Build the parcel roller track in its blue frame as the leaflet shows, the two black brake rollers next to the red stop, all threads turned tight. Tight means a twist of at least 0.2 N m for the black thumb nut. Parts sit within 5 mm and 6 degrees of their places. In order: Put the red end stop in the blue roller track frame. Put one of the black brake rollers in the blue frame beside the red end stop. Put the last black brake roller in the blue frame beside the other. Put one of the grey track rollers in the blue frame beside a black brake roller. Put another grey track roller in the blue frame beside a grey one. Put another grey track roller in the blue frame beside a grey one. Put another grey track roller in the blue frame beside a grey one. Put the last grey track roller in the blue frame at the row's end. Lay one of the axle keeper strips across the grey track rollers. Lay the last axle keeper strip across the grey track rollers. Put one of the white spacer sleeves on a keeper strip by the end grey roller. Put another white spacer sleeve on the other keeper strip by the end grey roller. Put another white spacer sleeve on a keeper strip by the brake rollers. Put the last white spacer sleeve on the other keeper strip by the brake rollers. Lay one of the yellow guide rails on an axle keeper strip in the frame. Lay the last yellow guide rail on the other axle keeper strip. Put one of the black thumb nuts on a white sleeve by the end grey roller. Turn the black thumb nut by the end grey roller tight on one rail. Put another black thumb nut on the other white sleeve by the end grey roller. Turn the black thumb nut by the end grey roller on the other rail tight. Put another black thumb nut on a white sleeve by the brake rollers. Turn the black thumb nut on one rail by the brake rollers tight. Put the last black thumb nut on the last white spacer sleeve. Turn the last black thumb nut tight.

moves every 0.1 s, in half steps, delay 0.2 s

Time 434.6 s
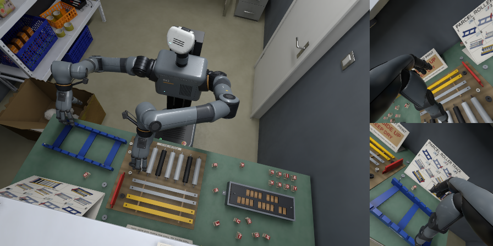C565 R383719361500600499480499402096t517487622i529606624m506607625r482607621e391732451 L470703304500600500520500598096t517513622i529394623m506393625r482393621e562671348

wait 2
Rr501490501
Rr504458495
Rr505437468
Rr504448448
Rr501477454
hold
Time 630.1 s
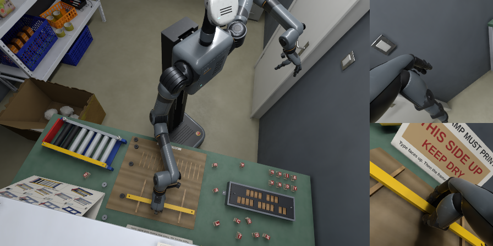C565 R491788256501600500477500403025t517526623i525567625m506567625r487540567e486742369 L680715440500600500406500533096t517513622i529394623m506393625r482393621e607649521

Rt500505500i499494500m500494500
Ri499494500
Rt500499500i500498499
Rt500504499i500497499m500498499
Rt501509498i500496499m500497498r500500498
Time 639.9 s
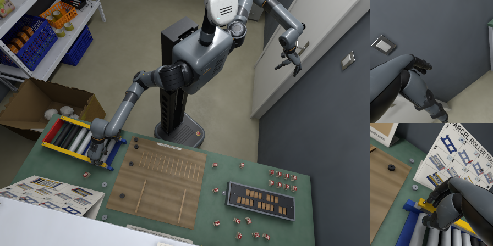C565 R412764313502600500455500411032t517523624i526571625m506571625r487540566e462723414 L680715441500600500406500533096t517513622i529394623m506393625r482393621e607649521

R554500409500506500500
R552500409500506500500
R553500411500506502500
R551510414500506502500
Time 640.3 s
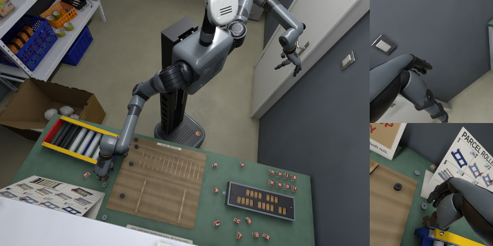C565 R423764293502600500450501413032t517523624i526571625m506571625r487540566e462730399 L680715440500600500406500533096t517513622i529394623m506393625r482393621e607649521

R547526421498506500500
R538544435498504500500
R527562457
R515562476500502502500
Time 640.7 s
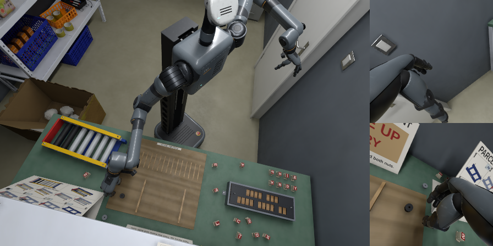C565 R434766274501600500446501416032t517523624i526571625m506571625r487540566e464734382 L680715440500600500406500533096t517513622i529394623m506393625r482393621e607649521

R506552492
R503532497
R500516502498500500500
hold
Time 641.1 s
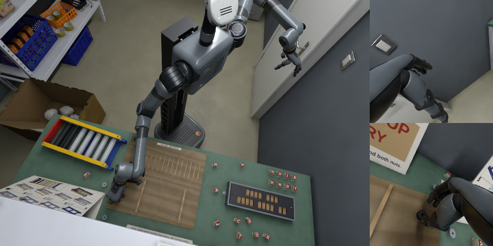C565 R438779267501600501444501417032t517523624i526571625m506571625r487540566e469736376 L680715440500600500406500533096t517513622i529394623m506393625r482393621e607649521

hold
R500498500
R500504500
R498514500
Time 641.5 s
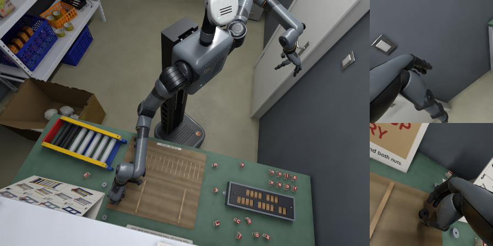C565 R438781268500600500444500417032t517523624i526571625m506571625r487540566e469737377 L680715440500600500406500533096t517513622i529394623m506393625r482393621e607649521

R496524501
R498528500500500498500
R500528500
R500524500
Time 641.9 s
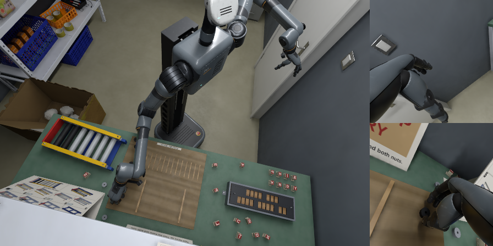C565 R437783268500600500444500417032t517523624i526571625m506571625r487540566e470737376 L680715440500600500406500533096t517513622i529394623m506393625r482393621e607649521

R500518502
hold
hold
hold
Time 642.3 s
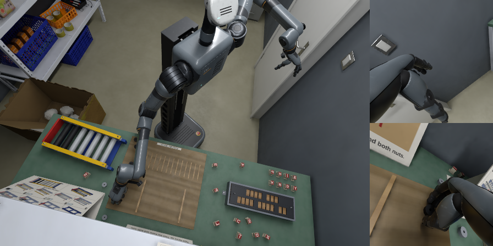C565 R437788268501600500444500417032t517523624i526571625m506571625r487540566e471737376 L680715440500600500406500533096t517513622i529394623m506393625r482393621e607649521

Rt500506500i499493500m500494500
hold
Rt500506500i499493500m500494500
Rt500505500i499493500m500494500
Rt500502499i500497499m500499499
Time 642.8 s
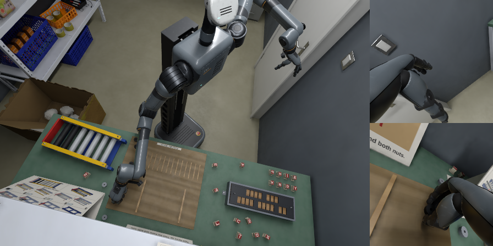C565 R437789268501600500444500417023t517527624i525566625m506567625r487540566e471737376 L680715440500600500406500533096t517513622i529394623m506393625r482393621e607649521

Rt501506498i500496498m500498498r500500499
Rt501510497i500496498m500497498r500500497
Rt501508498m500497499
R500492500t500506499m500498500r500500497
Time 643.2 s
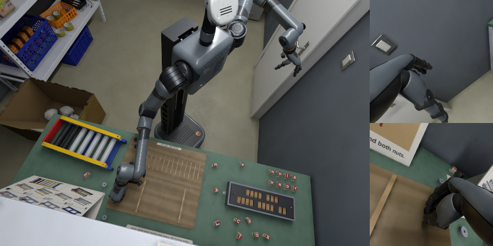C565 R437789268501600500444500417020t517527624i525563625m506564625r487540566e471737376 L680715440500600500406500533096t517513622i529394623m506393625r482393621e607649521

R500476500i500496499r500500497
R501452498r500500497
R505426497500498500500t501506499i500497499m500497499
R515410492502492500500r500501498
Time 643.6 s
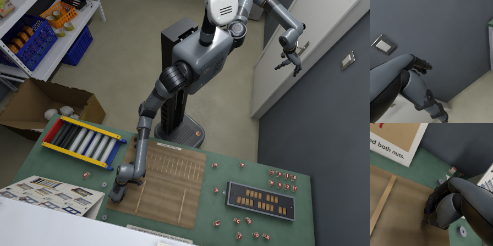C565 R437787268501600500444500417019t516528624i525563625m506565625r487540562e471737377 L680715440500600500406500533096t517513622i529394623m506393625r482393621e607649521

R526406488502486500500e471482491
R541412482500480500500t501507498i500496499
R558426476500472500500t501508498r500501498
R569448471502466500500i500495499m500496498
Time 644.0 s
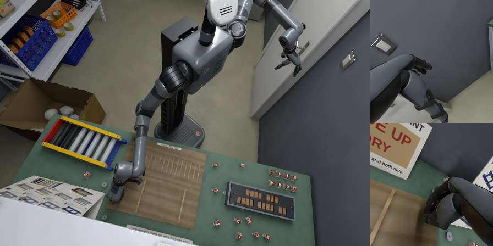C565 R440769266501600500449500414019t517528624i525564625m506564625r487541560e466735376 L680715440500600500406500533096t517513622i529394623m506393625r482393621e607649521

R574470468502464500500r500501498
R574486468500464500500
R574494468500464498500m500497499r500501499
R574498468500464498500
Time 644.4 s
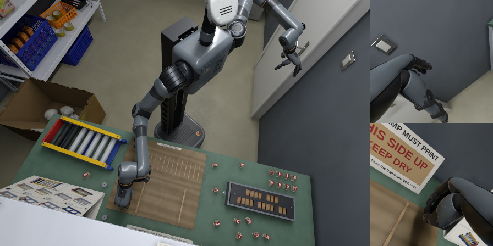C565 R454757260501600501470501405019t517528623i525563625m506564624r487542558e463732371 L680715440500600500406500533096t517513622i529394623m506393625r482393621e607649521

R574500468500464498500
R573500470500464498500
R573500470500464498500
R575500470500464500500
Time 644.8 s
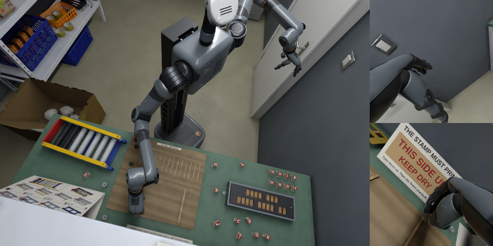C565 R470756253501600501497501400019t517528623i525563625m506564624r486543557e464731364 L680715440500600500406500533096t517513622i529394623m506393625r482393621e607649521

R575500470500464500500
R573500468500464498500
R573500468500462498500
R571498470498464499500
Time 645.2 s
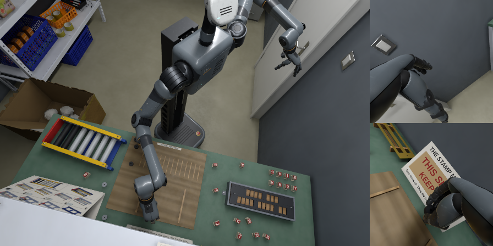C565 R486756246500600501524501403019t517529623i525563625m506564624r486543557e465729355 L680715440500600500406500533096t517513622i529394623m506393625r482393621e607649521

R569498471498466499500
R556506476500474500500
R534516486500484500500
R515520494500492498500
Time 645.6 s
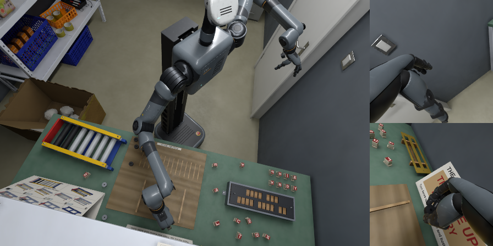C565 R502756240501600501549500413019t517529623i525563625m506564624r486543557e469725345 L680715440500600500406500533096t517513622i529394623m506393625r482393621e607649521

hold
hold
hold
hold
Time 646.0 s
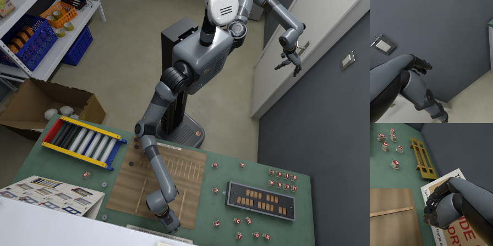C565 R507759237501600501556500417019t517529623i525563625m506564624r486543557e471725342 L680715440500600500406500533096t517513622i529394623m506393625r482393621e607649521

B496500502
B484500508
B468500514
B455500514
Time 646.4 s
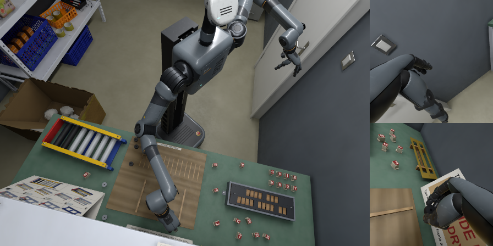C565 R507759237501600501556500417019t517529623i525563625m506564624r486543557e471725342 L679715441500600500405500533096t517513622i529394623m506393625r482393621e607649522

B451500512
R491496506 B454501512
B465501508
B482501502
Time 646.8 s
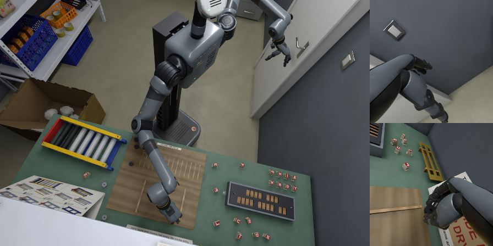C565 R507759248501600501561500421019t517528623i525563625m506564624r486543557e464725350 L666715463500600500404500526096t517513622i529394623m506393625r482393621e588649538

B491501494
B485502482
B470502469
R484492510 L488494509 B456503454
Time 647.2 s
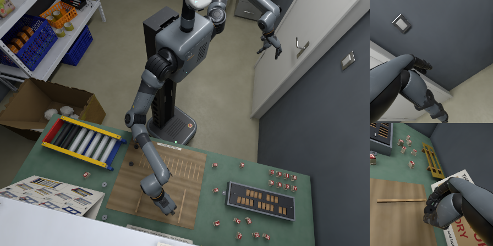C565 R502759255501600501562500422019t517529623i525563625m506564624r486543557e458725356 L657714471501600500403501525096t517513622i529394623m506393625r482393621e578649546

B447504444
R480494513 L480490513 B441505437
L495496503 B440505438
R507500496 B444505444
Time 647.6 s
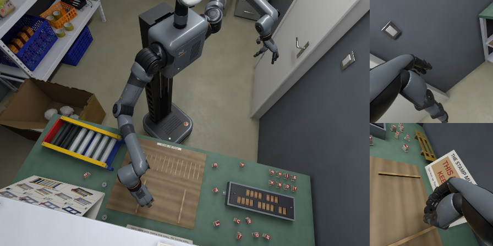C565 R467759268501600501553500415019t517529623i525563625m506564624r486543557e434725374 L647715464500600500407500536096t517513622i529394623m506393625r482393621e577649549

B452504454
R509500496 B462503466
L502502501 B476502481
R503502497500500502500 B490502494
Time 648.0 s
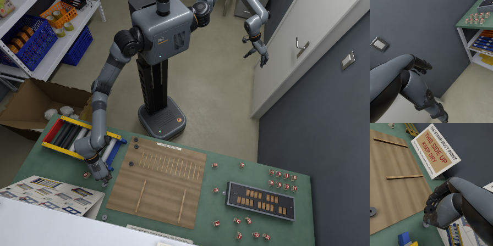C565 R417759296502600500537500407019t517528623i525563625m506564624r486543557e405725405 L630714457501600500415501552096t517513622i529394623m506393625r482393621e576649552

R509504494 L507504496
L510506491
hold
hold
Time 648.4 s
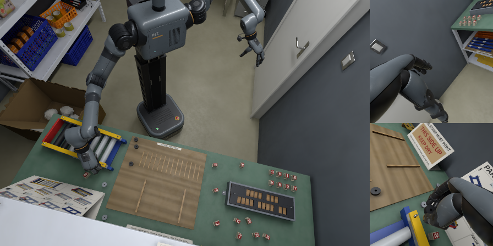C565 R408759304501600500534499406019t517529623i525563625m506564624r486543557e399725413 L625714459501600500416501555096t517513622i529394623m506393625r482393621e575649554

hold
hold
hold
hold
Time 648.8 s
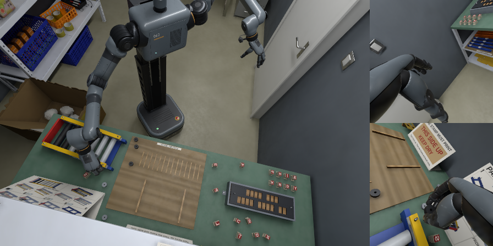C565 R409759303501600500534500406019t517529623i525563625m506564624r486543557e399725413 L626714458500600500416500555096t517513622i529394623m506393625r482393621e575649554

hold
R500500502500494500500 B500500500
R499498504500486500500
R499498506500478500500
